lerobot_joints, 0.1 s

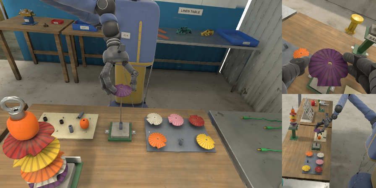R joints 122 35 -109 121 -58 -22 -123, 823 -41 280, 71 23 -67, 40 -91 12, 75, tips 0 -52 177, 15 39 178, -15 52 178. Torso joints 564. Base. Camera 1361 -14 655, -80 8 -60, 4 100 9
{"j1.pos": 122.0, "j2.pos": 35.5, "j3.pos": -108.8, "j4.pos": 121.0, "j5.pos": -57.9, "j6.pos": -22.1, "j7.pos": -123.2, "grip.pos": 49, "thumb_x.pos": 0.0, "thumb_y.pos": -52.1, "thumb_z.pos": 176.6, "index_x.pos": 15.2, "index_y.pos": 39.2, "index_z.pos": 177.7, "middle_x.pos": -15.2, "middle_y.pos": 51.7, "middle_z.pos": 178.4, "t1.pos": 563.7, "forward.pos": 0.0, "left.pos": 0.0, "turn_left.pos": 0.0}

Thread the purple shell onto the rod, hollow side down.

{"j1.pos": 121.7, "j2.pos": 35.6, "j3.pos": -108.9, "j4.pos": 121.1, "j5.pos": -57.7, "j6.pos": -22.5, "j7.pos": -123.4, "grip.pos": 39, "thumb_x.pos": 0.0, "thumb_y.pos": -44.8, "thumb_z.pos": 176.6, "index_x.pos": 15.2, "index_y.pos": 38.4, "index_z.pos": 177.7, "middle_x.pos": -15.2, "middle_y.pos": 40.6, "middle_z.pos": 177.3, "t1.pos": 563.7, "forward.pos": 0.0, "left.pos": 0.0, "turn_left.pos": 0.0}
